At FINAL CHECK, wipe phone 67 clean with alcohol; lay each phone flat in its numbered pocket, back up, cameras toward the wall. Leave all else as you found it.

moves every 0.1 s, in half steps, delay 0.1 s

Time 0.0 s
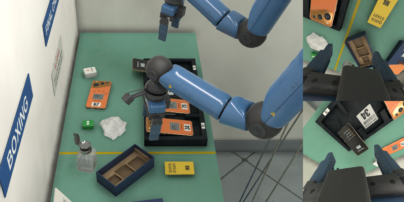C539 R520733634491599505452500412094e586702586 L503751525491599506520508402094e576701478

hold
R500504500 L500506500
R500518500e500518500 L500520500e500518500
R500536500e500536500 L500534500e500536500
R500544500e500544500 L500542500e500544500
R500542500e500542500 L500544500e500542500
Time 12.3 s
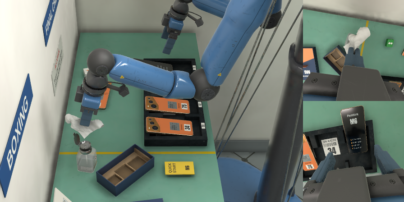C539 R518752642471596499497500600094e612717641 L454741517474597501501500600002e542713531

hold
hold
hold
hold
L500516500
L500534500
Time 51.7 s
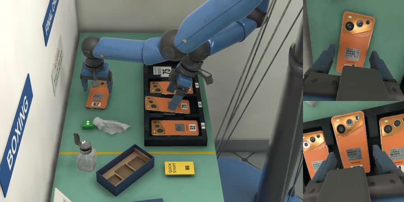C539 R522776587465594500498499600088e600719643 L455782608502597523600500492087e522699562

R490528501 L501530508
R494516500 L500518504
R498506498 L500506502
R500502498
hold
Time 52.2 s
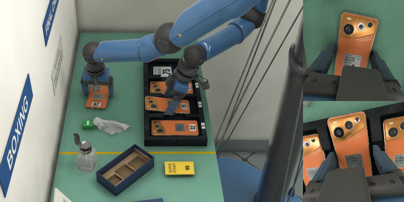C539 R520781587465594500498499600088e598719642 L455787610502597523600500492087e518694564

hold
R500500500500500498460 L500502500498500500460
R500500500500500498460 L500504500500500500460
R500500500500500500460 L500500500500500500460
hold
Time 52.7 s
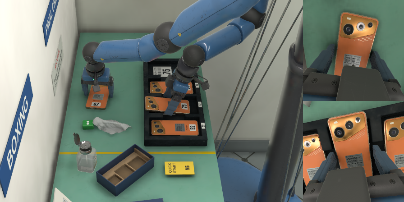C539 R520781587465594500498500600088e598719642 L455788610502597523600500492087e517694565

R502500502500500500460 L500500500500500500460
R502498502500500500490 L500500500500500500490
R500498500500500500490 L500500500500500500490
R498496500500500500490 L500498500500500500490
R500484500 L500486500
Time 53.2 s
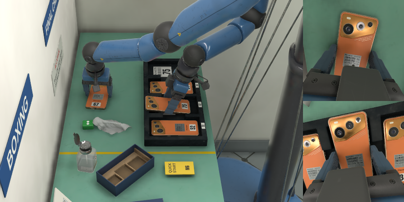C539 R520781587465594500498500600078e598719642 L455788610502597522600500492078e517694565

R500470500 L500470500
R503458508 L502450500
R504452520 L504436500
R505458540500500498500 L512438497500494500500
R505472558500500496500 L524448494500484500500
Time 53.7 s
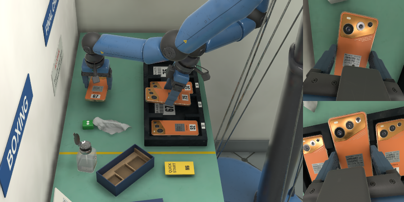C539 R520773589466594500498500600078e599719643 L455778610502597522600500492077e523699562

R506486576500500496500 L539464489498472500500
R507494590502500494500 L555476484496462498500
R507496594502500494500 L571488478496454498500
R510498596502500494500 L580494474496446498500
R510498596502500496500 L584498471496444498500
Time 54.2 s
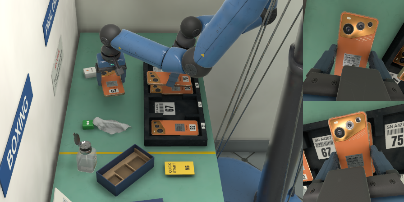C539 R522769613471596499498500600078e610718648 L470769605495598518596500527077e540710555

R508496596502502496500 L584498471498442498500
R508498596502502494500 L582498473498442498500
R507502590502500494500 L582500473498442498500
R506514572502500496500 L582500473500442500500
R504526550502500496500 L584498471500442502500
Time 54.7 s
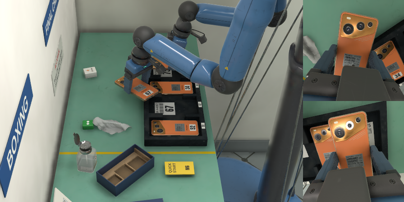C539 R524769639477597499498501600078e617716643 L493769597487599511567500574077e562718544

R502530524 L584498471502442504500
R500528506 L582500471502444504500
R500516500 L582500473502444504500
L580500474502444504500
L565512479502456504500
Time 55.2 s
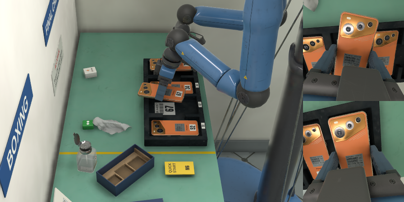C539 R524776643478598500498500600078e617717641 L514769590480598504524501597077e580718529

L545526484502468502500
L523532492502482500500
L508528497
L502516500
L500504500
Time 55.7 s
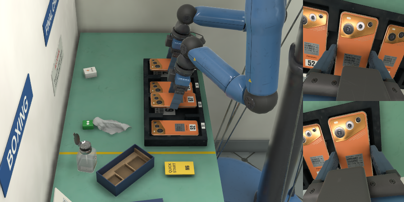C539 R524776643478598500498500600078e617717641 L525775586478597500498500600077e584717521

hold
hold
R500508500 L500508500
R500518500 L500518500
R502526500 L502526500
R500530500 L502530502
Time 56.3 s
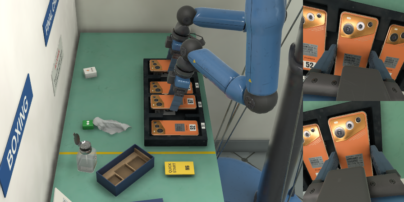C539 R524778643478598500498500600078e617717641 L524778586478597500498500600077e584717521

R502526500 L502526500
R500516500 L500516500
L500506500
hold
hold
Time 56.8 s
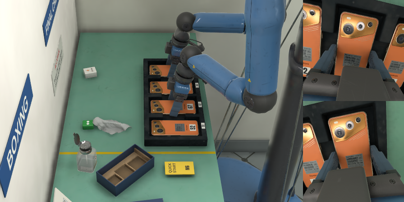C539 R524784643478598500498500600078e616717641 L525784587478597500498500600077e583717522

R502500500500500500510 L500500500500500500510
R502500500500500500505 L500500500500500500509
hold
hold
hold
hold
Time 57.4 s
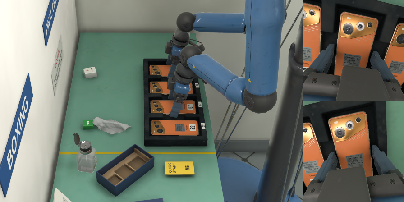C539 R524784643478598500498500600083e617717641 L525784587478597500498500600086e583717522

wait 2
R500496500 L500496500
R500484500 L500484500
R500468500 L502468498
R502448502 L504448496
R506432506500500502500 L507432493500500502500
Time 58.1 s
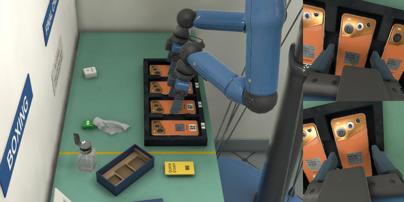C539 R524780643478598500498500600083e617717641 L525780587478597500498500600086e584717521

R513426515500500504500 L515426485498500504500
R520426524501500508500 L522426476499500508500
R529430532501500510500 L530430470499500510500
R535436535499500510500 L535436463499500510500
R528452530499500510500 L530452470501500510500
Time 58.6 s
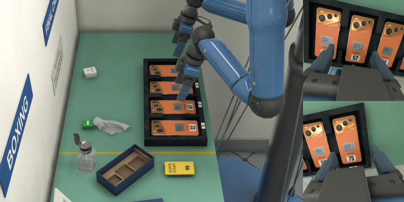C539 R529761649473596500498500600083e623715638 L529761582472596499498500600086e586715514

R518470521500500506500 L519470480500500506500
R507486509 L507486491
hold
R498500502
hold
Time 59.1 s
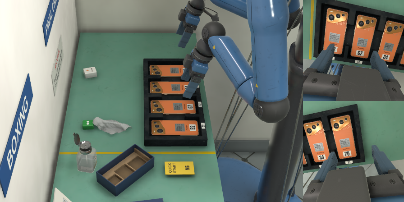C539 R533753653468595499498500600083e628713633 L534753577468595500498500600086e588712507

hold
L502500498500500502500
R500500498
R500500498
hold
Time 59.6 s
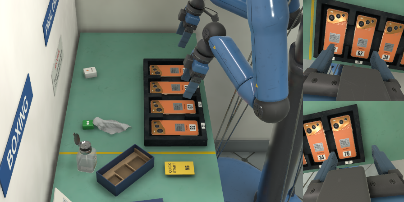C539 R533753653468595499498500600083e628713633 L534753577467594500498500600086e588712506

hold
hold
hold
hold
hold
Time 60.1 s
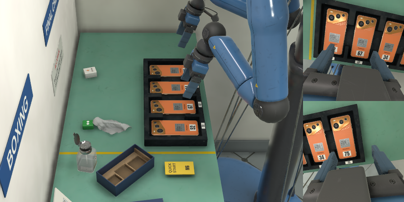C539 R533753653468595499498500600083e628713633 L534753577467594500498500600086e588712506

hold
hold
hold
hold
hold
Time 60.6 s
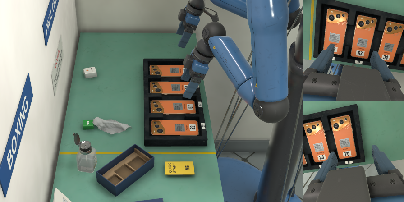C539 R533753653468595499498500600083e628713633 L534753577467594500498500600086e588712506

done
